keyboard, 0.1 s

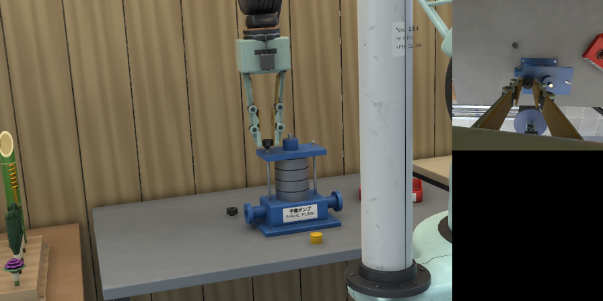R 82 300 1508, 0 100 0, 99 0 13, 28. Camera 536, -1 21 98, 100 6 0

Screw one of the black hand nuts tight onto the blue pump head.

> f5 x10
